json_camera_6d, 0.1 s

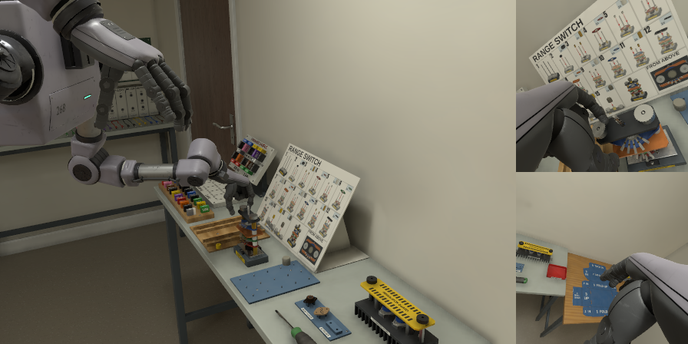R -159 -72 677, 4 94 33, 100 -1 -10, 96, tips 15 -12 123, 26 105 124, 5 106 125, -16 106 122, -40 102 103. L -55 108 1491, 7 94 35, -75 27 -60, 25, tips 15 -18 124, 23 -74 125, 5 -43 75, -11 -40 66, -27 -37 59. Base. Camera 752, -4 -94 -33
{"right": {"position": [-0.159, -0.072, 0.677], "rotation": [0.090, -0.336, 0.938, 0.995, -0.010, -0.099], "gripper": 0.096, "thumb": [0.015, -0.012, 0.123], "index": [0.026, 0.105, 0.124], "middle": [0.005, 0.106, 0.125], "ring": [-0.016, 0.106, 0.122], "little": [-0.040, 0.102, 0.103]}, "left": {"position": [-0.055, 0.108, 1.491], "rotation": [0.655, 0.222, -0.722, -0.753, 0.275, -0.598], "gripper": 0.025, "thumb": [0.015, -0.018, 0.124], "index": [0.023, -0.074, 0.125], "middle": [0.005, -0.043, 0.075], "ring": [-0.011, -0.040, 0.066], "little": [-0.027, -0.037, 0.059]}, "base": [0.000, 0.000, 0.000]}

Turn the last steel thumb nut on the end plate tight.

{"right": {"position": [-0.160, -0.071, 0.678], "rotation": [0.090, -0.336, 0.938, 0.995, -0.008, -0.098], "gripper": 0.096, "thumb": [0.015, -0.012, 0.123], "index": [0.026, 0.105, 0.124], "middle": [0.005, 0.106, 0.125], "ring": [-0.016, 0.106, 0.122], "little": [-0.040, 0.102, 0.103]}, "left": {"position": [-0.061, 0.110, 1.493], "rotation": [0.658, 0.228, -0.718, -0.751, 0.270, -0.602], "gripper": 0.015, "thumb": [0.015, -0.018, 0.124], "index": [0.021, -0.055, 0.121], "middle": [0.005, -0.043, 0.075], "ring": [-0.012, -0.040, 0.066], "little": [-0.027, -0.037, 0.060]}, "base": [0.000, 0.000, 0.000]}
